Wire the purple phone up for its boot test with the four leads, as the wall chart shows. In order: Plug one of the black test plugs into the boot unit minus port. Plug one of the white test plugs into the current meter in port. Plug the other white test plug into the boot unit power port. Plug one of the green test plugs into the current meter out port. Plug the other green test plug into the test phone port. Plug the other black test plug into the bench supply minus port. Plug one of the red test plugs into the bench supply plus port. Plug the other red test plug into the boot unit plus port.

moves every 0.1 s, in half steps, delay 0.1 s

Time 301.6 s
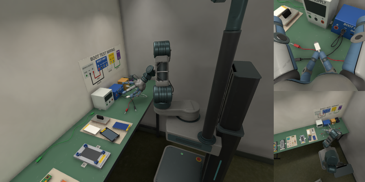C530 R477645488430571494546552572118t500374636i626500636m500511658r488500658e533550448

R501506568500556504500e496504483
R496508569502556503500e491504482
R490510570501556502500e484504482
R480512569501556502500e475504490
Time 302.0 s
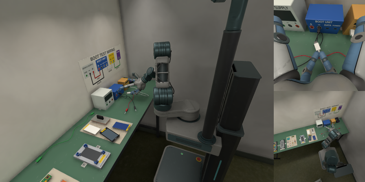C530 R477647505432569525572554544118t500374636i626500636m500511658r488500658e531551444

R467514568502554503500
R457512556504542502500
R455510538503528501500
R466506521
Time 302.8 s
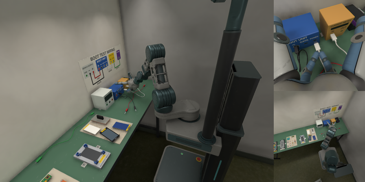C530 R467650520445568549582555515118t500374636i626500636m500511658r488500658e523553445

hold
R500500500
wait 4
R497500502496500498500
R494500506492502495500
R494500506
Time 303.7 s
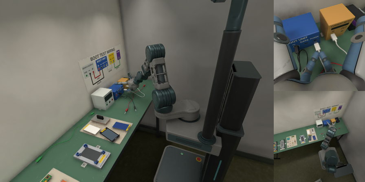C530 R467650520446569548582555515118t500374636i626500636m500511658r488500658e523553445

R495500503
hold
R498500501
hold
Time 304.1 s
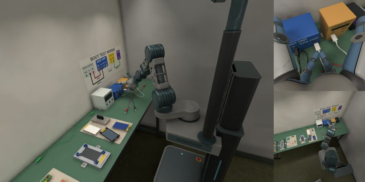C530 R466650521447571547583554513118t500374636i626500636m500511658r488500658e522553445

R498502501
hold
R498500501
R497498499
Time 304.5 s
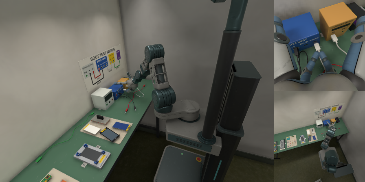C530 R466650522447570547583554513118t500374636i626500636m500511658r488500658e522554446

R496498500
hold
hold
R498500501
hold
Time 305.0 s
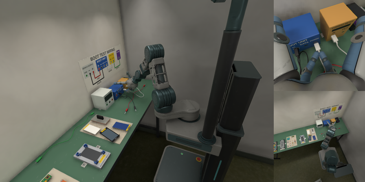C530 R465650522447571547583554513118t500374636i626500636m500511658r488500658e522554446

hold
R498500504500486500500
R494498506500474500500
R495496510500468500500m500493496
R494494509500466500500m500488493
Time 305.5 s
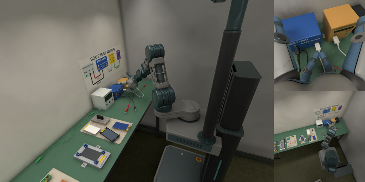C530 R465650522443571541582553522118t500374636i626500636m500511658r488500658e523554449

R491496508501466502500m500486492
R491498508501468502500
R487498506501478502500
R482498505
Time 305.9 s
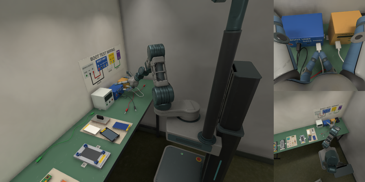C530 R465649523435571527575553540119t500374636i626500636m500511657r488500658e526556458

R478500502
R479500504
R480498506
R479498508
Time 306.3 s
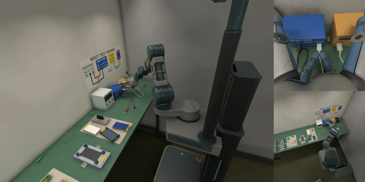C530 R463649523435571526575553541119t500374636i626500636m500512658r487500658e525556459

R478498507
R478498507
R478498507
hold
